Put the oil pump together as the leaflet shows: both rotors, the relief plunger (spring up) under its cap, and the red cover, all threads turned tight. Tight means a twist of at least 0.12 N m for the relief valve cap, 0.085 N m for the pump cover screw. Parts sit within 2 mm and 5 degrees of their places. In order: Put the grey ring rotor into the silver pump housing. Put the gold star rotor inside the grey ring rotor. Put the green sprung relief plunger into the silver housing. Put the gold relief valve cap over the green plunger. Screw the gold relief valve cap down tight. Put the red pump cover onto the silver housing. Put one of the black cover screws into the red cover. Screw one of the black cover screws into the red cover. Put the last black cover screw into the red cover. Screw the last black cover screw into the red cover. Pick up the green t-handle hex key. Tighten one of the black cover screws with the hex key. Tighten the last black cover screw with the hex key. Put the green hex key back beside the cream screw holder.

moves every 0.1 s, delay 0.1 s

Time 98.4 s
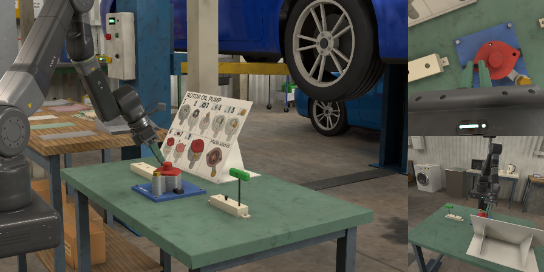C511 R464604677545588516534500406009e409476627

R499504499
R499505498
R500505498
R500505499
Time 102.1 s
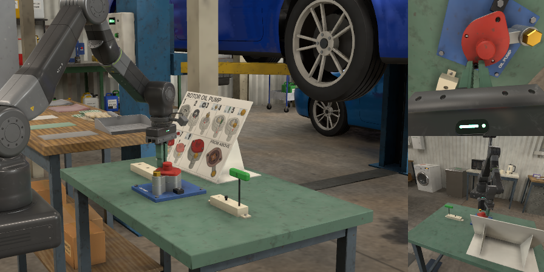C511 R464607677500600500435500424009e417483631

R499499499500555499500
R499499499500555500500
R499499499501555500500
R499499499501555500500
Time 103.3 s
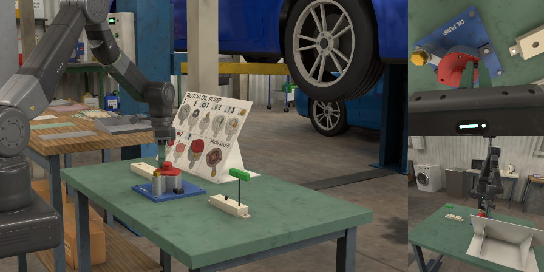C511 R464607677500600500494500600009e417483631

R499499499500555500500
R499499499500555500500
R499499499501555500500
R499499499501554500500
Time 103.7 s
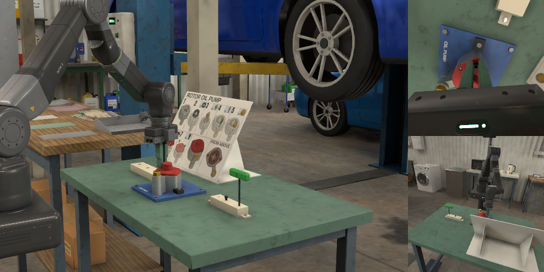C511 R464607677500600500576500565009e417483631

R499500499500554500500
R499499499500555500500
R499499499500555500500
R499499499500543500500
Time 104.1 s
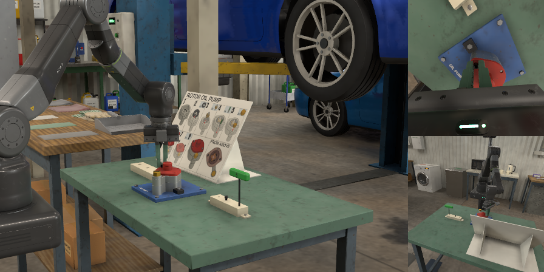C511 R464607677500600500600500499009e417483631

R499499499501521500500
hold
hold
R499499499500500500510
R499499499500500500507
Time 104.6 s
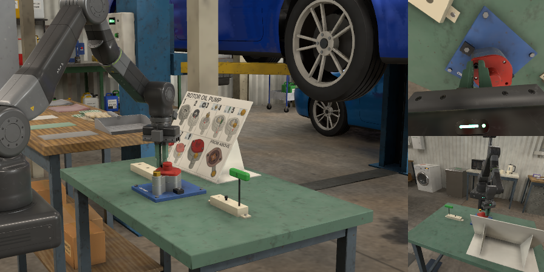C511 R464607677500600500595500470009e417483630

hold
hold
R500499499500496500500
R500499499500477500500
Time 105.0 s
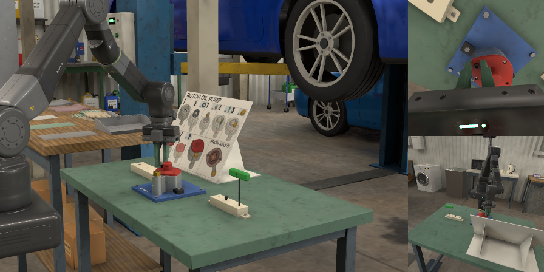C511 R464607677500600500596500472016e417483631

R500500499500457500500
R500500499500449500500
R500499499500447500500
R500499499500447500500
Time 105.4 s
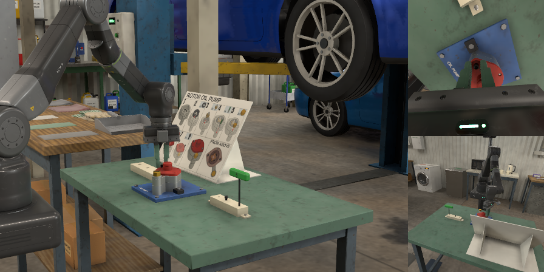C511 R464608677500600500591500541016e417483631

R500499499500447500500
R500499498500447500500
R499499498500446501500
R499499499500446501500
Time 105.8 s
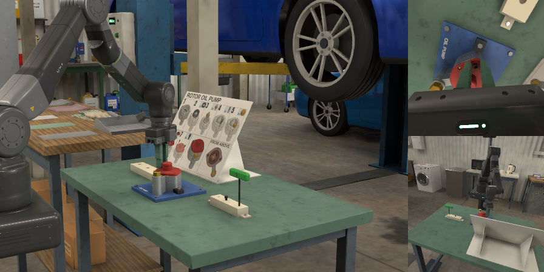C511 R464608677500600500543500590016e417483631

R500499499500447500500
R500499499500447500500
R500499499500447500500
R500499499500447500500
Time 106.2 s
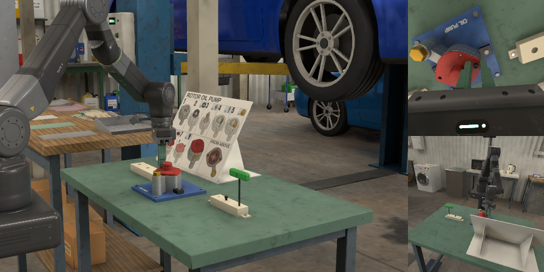C511 R464608677500600499456500590016e417484631

R499499499500447500500
R499499499501447500500
R500499499501447500500
R500499498500446500500
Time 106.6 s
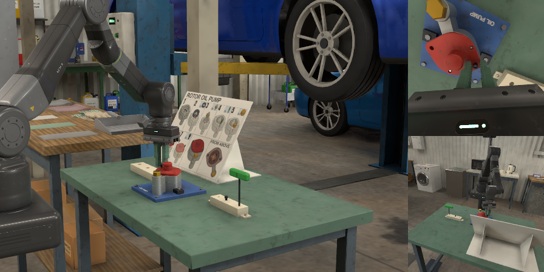C511 R464607677500600500409500541016e417483631

R500499498500446500500
R500499499500447500500
R500499499500447500500
R499499499500447500500
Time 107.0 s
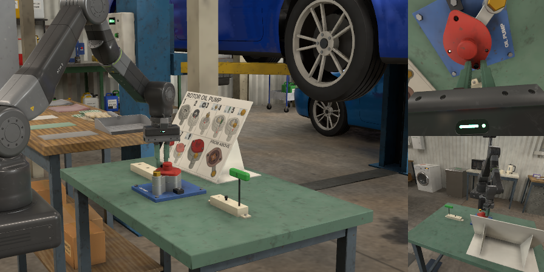C511 R464607677500600500407500463016e417483631

R499499499500447500500
R500499499500447500500
R500500499501447500500
R500500499501447500500
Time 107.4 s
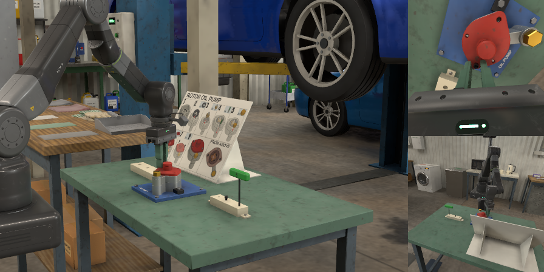C511 R464608677500600500471500404016e417484631

R499499499500446500500
R499498499500446500500
R500499499500449500500
R500499498501460500500
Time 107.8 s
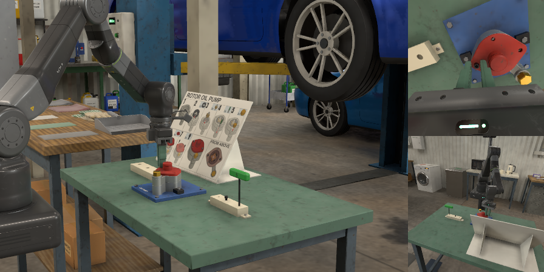C511 R464607677500600500540500408016e417484631

R500499499501472500500
R500499499500485500500
hold
hold
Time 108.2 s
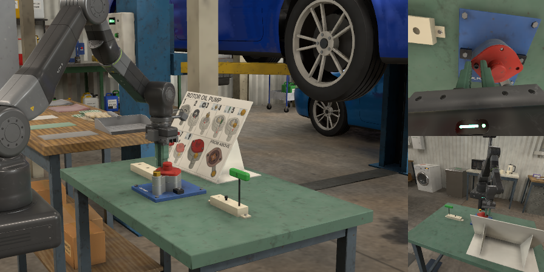C511 R464608677500600500570500428016e417484631

R499499499501501500484
hold
R500499498500500500500
hold
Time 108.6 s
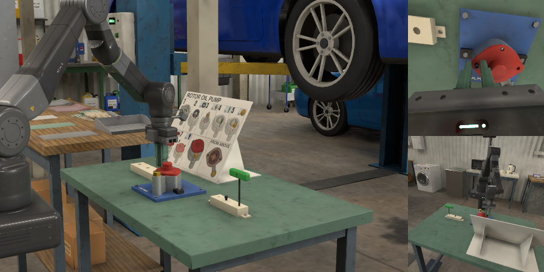C511 R464608677500600500569500428016e417483631

hold
hold
R499499499500504500500
R499499499500523500500
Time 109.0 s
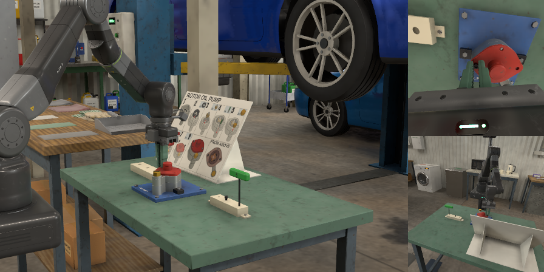C511 R464608677500600500568500426009e417483631

R499499499500543500500
R500499499500553500500
R500499499500555500500
R500499499500555500500
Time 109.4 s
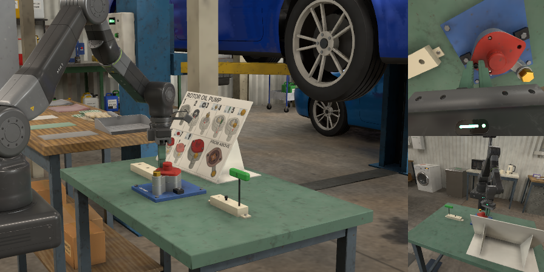C511 R464608677500600500512500401009e417483630

R500499499500555500500
R499499499500555500500
R499499499500555500500
R499499499500555500500
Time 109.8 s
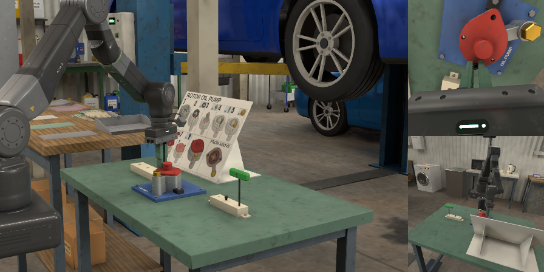C511 R464608677500600500428500431009e417483630

R499499499500555500500
R499499499500555500500
R499499499500555500500
R499499499500555500500
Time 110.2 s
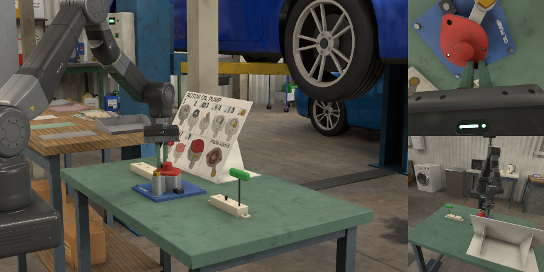C511 R464608677500600500400500496009e417483631

R499499499500555500500
R499499499500555501500
R499499499500555501500
R499499499500555500500
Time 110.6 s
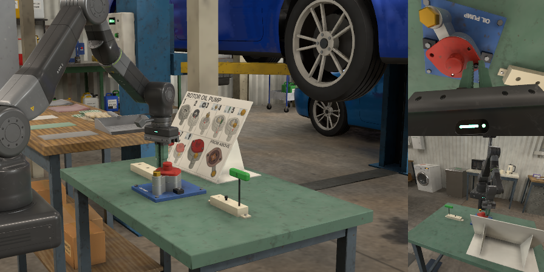C511 R464608677500600500437500578009e417484631

R499499499500555500500
R499499499500555500500
R499499499500555500500
R499499499500555500500
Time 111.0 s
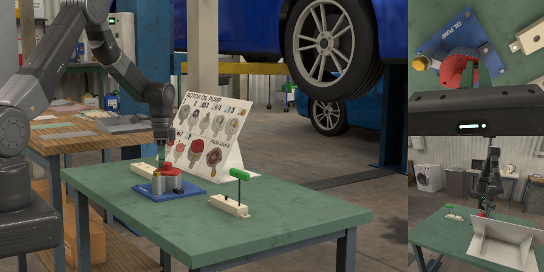C511 R464608677500600499514501599009e417484631

R499499499501555500500
R499499499501555500500
R499499499500555500500
R499499499500555500500
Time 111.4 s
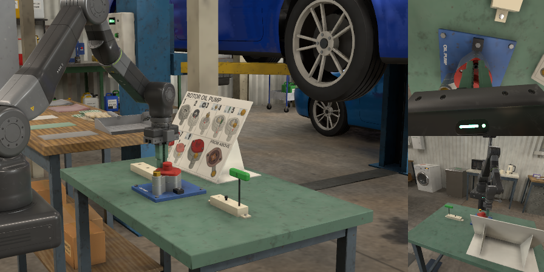C511 R464608677500600500576500565009e417483631

R499499499500555500500
R499499499500555500500
R499499499500552500500
R499499499500533500500
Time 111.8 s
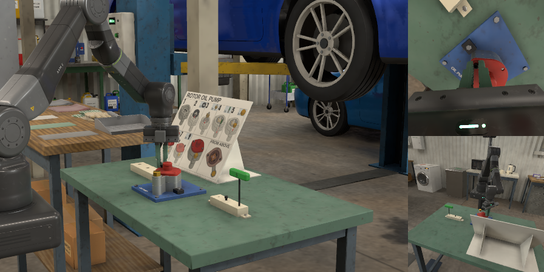C511 R464608677500600500599500488009e417484631

hold
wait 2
R499499499500500500510
R499499499500500500507
hold
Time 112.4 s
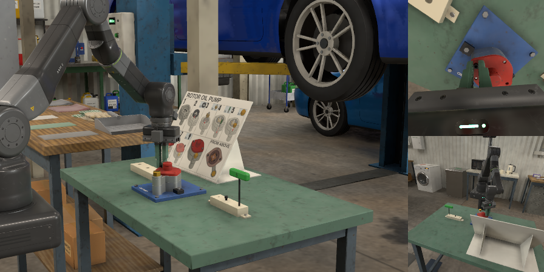C511 R464608677500600500595500469009e417484631

hold
R500499499
hold
R500499499501488500500
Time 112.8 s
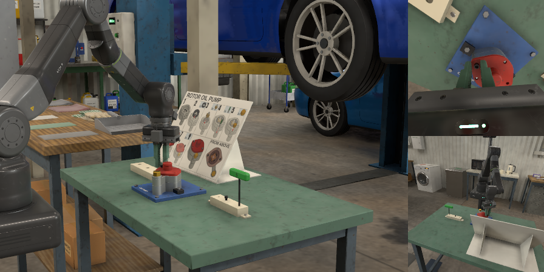C511 R464608677500600500595500469016e417484631

R500499499501467500500
R500499499500452500500
R500499499500447500500
R499499499500446500500
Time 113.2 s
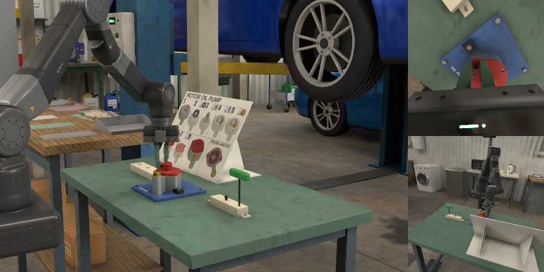C511 R464608677500600500599500511016e417484631

R500499498500447500500
R500499498500447500500
R500499499500447500500
R499499499500447500500
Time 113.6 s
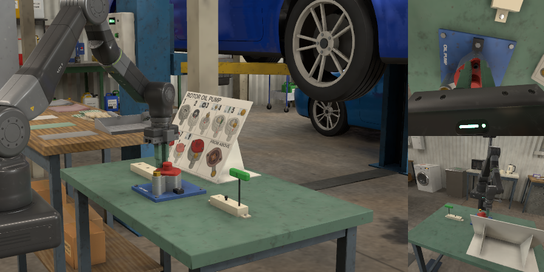C511 R464608677500600500553500585016e417484631

R499499499500446500500
R500499499500446500500
R500499499500447500500
R500500499500447500500
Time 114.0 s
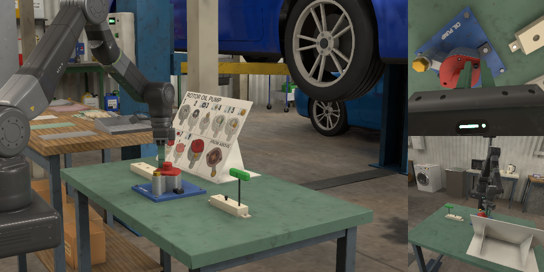C511 R464608677500600500476500597016e417484631

R500500499500447500500
R500499499500447500500
R499499498500447500500
R499499498500447500500
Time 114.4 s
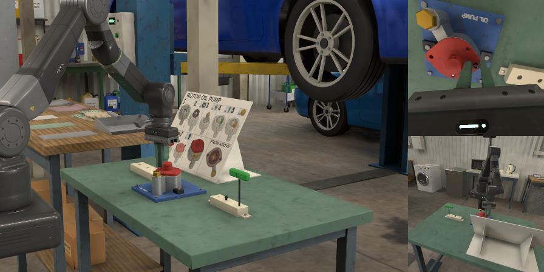C511 R464608677500600500414500551016e417484631

R500499499500447500500
R500499499500447500500
R500499499500446500500
R499499499500446500500
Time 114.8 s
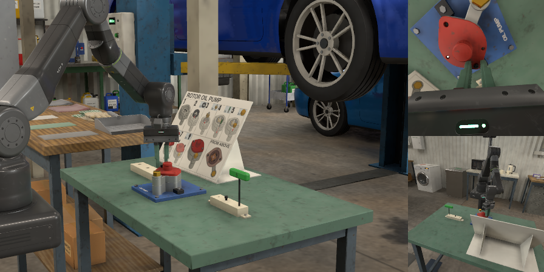C511 R464608677500600500401500483016e417484631

R500499499500447500500
R500499499500447500500
R500499499500447500500
R499499499500447500500
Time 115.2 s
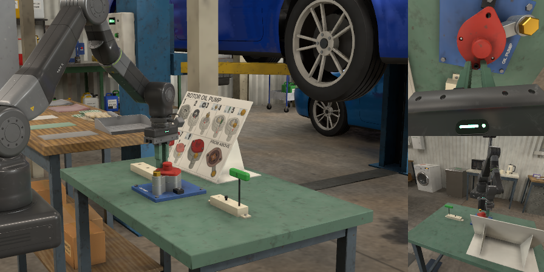C511 R464608677500600500452500412016e417484631

R499499499500447500500
R500499499501447500500
R500499499501447500500
R500499498500453500500
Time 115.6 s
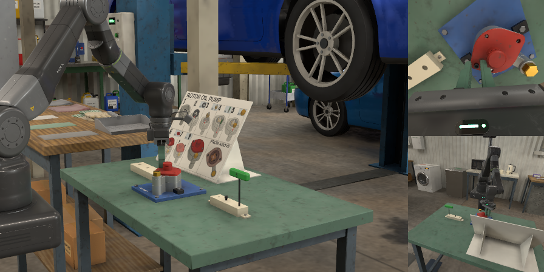C511 R464608677500600500520500402016e417484631

R499499498500465500500
R499499499500479500500
R500499499500491500500
hold
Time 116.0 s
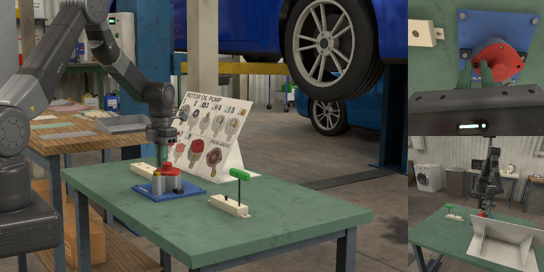C511 R464608677500600500567500426016e417483631

hold
R499499499500501500484
hold
hold
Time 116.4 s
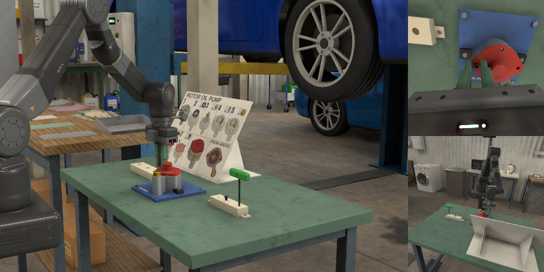C511 R464608677500600500568500427014e417484631

hold
hold
hold
R500499499501512500500
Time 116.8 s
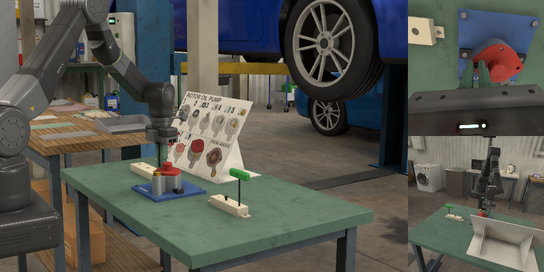C511 R464608677500600500568500427009e417484631

R500499499501534500500
R500499499500549500500
R500499499500554500500
R500499499500555500500
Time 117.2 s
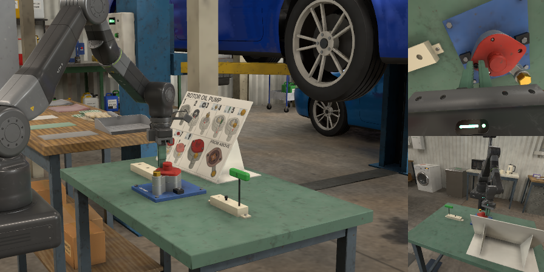C511 R464608677500600500522500402009e417484631

R500499499500555500500
R499499499500555500500
R499499499500555500500
R499499499500555500500
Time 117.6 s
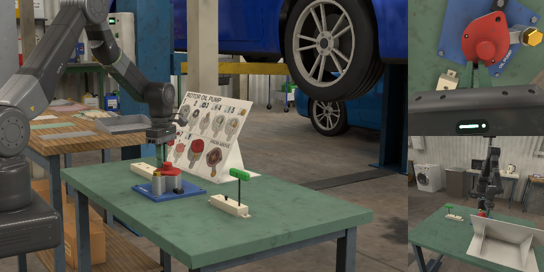C511 R464608677500600500443500418009e417483631

R500499499500555500500
R500499499500555500500
R500499499500555500500
R499499499500555500500
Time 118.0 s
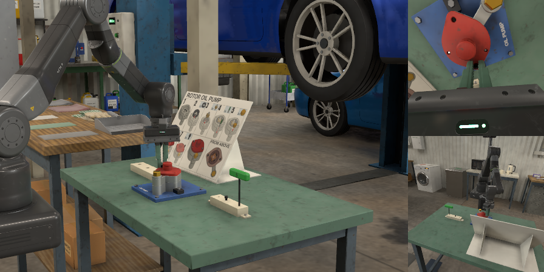C511 R464608677500600500401500487009e417484631

R499499499500555500500
R499499499500555500500
R499499499500555500500
R499499499500555500500
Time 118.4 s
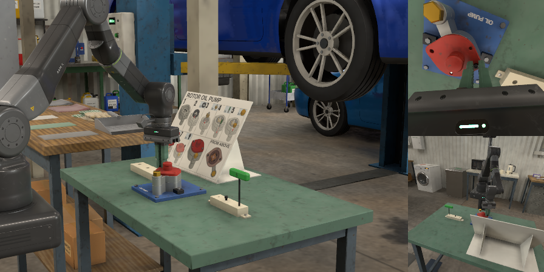C511 R464608677500600500423500564009e417484631

R499499499500555500500
R499499499500555500500
R499499499500555500500
R499499499501555500500
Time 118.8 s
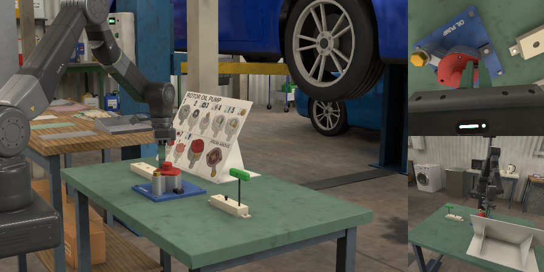C511 R464608677500600499505501600009e417484631

R499499499501555500500
R499499499500555500500
R499499499500555500500
R499499499500554500500
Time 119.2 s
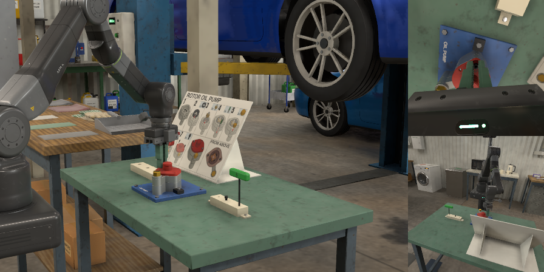C511 R464608677500600500570500572009e417484631

R499499499500554500500
R499499499500555500500
R499499499501555500500
R499499499501543500500
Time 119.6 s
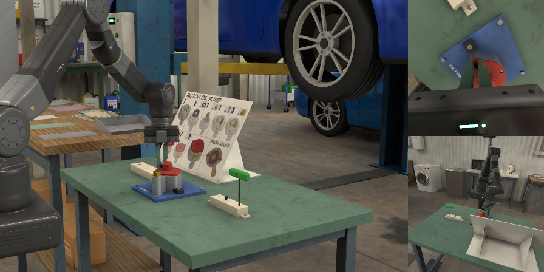C511 R464608677500600500600500498009e417484631

R499499499500521500500
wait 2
R499499499500500500510
R499499499500500500507
hold
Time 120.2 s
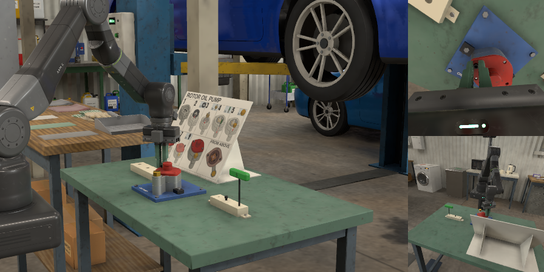C511 R464608677500600500595500469009e417484631

hold
hold
hold
R500499499500496500500
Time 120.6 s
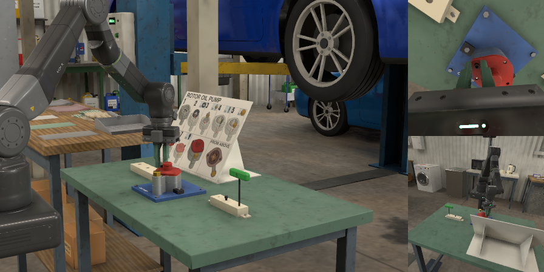C511 R464608677500600500595500469016e417484631

R500500499500478500500
R500500499500458500500
R500499499501448500500
R500498499501447500500
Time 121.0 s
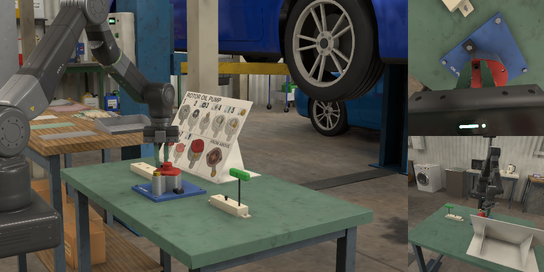C511 R464608677500600500599500511016e417484631

R500499498500447500500
R500499499500447500500
R499499499500447500500
R499499499500447500500
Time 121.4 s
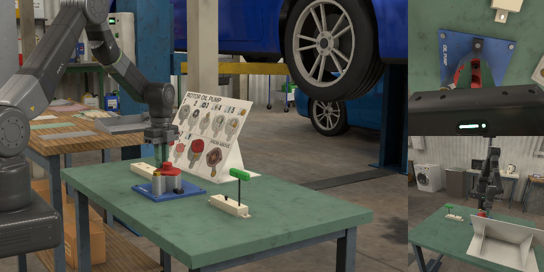C511 R464608677500600500553500585016e417484631

R500499499500446500500
R500499499500446500500
R500499498500447500500
R499499498500447500500
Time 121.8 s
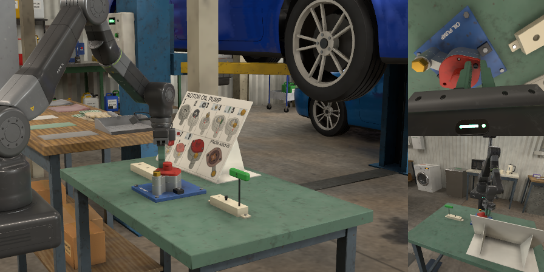C511 R464608677500600500486500599016e417484631

R500499499500447500500
R500500499500447500500
R500500499500447500500
R499499499500447500500
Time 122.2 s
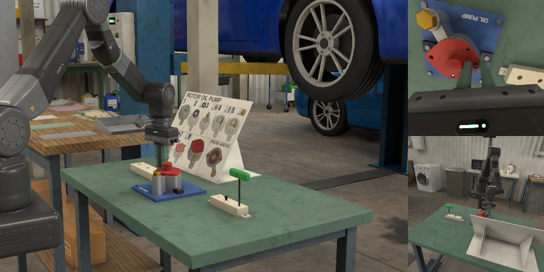C511 R464608677500600500419500559016e417484631

R499499499500447500500
R500499499500446500500
R500499499500446500500
R500499499500447500500
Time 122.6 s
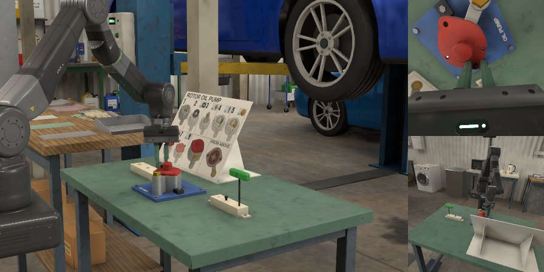C511 R464608677500600500402500483016e417484631

R500499499500447500500
R500499499500447500500
R499499498501447500500
R499499498501447500500
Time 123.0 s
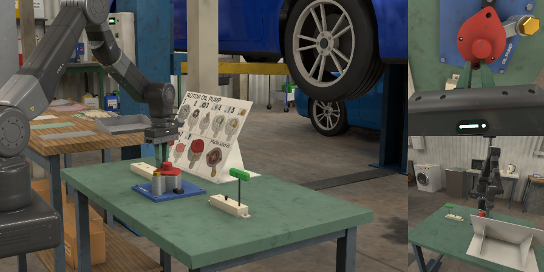C511 R464608677500600500444500417016e417484631

R500499499500447500500
R500499499500447500500
R500499499500447500500
R500499499501449500500
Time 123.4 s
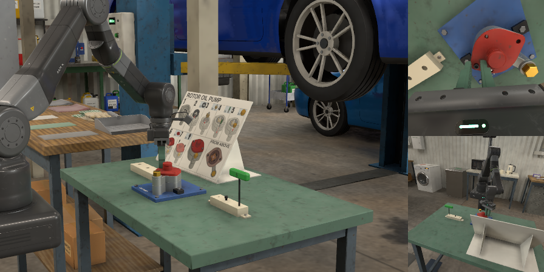C511 R464608677500600500529500404016e417484631

R499499499501459500500
R499499499500472500500
R500499499500485500500
hold
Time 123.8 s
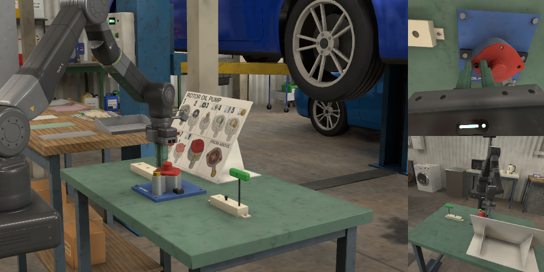C511 R464608677500600500567500426016e417484631

hold
R499499499500501500484
hold
hold
